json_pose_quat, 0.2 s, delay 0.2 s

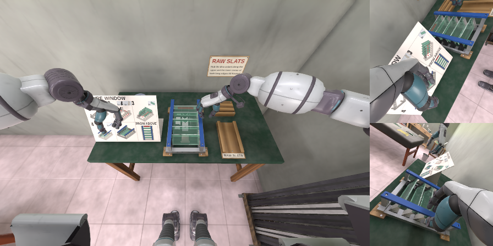R 571 -125 171, 2 2 -100, 14 99 2, 24, tips 21 35 153, 33 78 154, 9 79 155. L 446 366 225, -37 21 -91, -80 44 42, 40, tips 22 -28 153, 33 -88 155, 9 -88 154. Base. Head 0 54. Camera 115 0 728, 58 0 -81, 0 -100 0
{"right": {"position": [0.571, -0.125, 0.171], "rotation": [0.007, 0.070, 0.997, 0.011], "gripper": 0.024, "thumb": [0.021, 0.035, 0.153], "index": [0.033, 0.078, 0.154], "middle": [0.009, 0.079, 0.155]}, "left": {"position": [0.446, 0.366, 0.225], "rotation": [0.107, 0.497, -0.841, -0.187], "gripper": 0.040, "thumb": [0.022, -0.028, 0.153], "index": [0.033, -0.088, 0.155], "middle": [0.009, -0.088, 0.154]}, "base": [0.000, 0.000, 0.000], "head": [0.002, 0.951]}

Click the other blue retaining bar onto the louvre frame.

{"right": {"position": [0.546, -0.194, 0.181], "rotation": [-0.008, 0.196, 0.979, -0.051], "gripper": 0.040, "thumb": [0.021, 0.027, 0.153], "index": [0.033, 0.088, 0.154], "middle": [0.009, 0.089, 0.155]}, "left": {"position": [0.445, 0.366, 0.225]}}
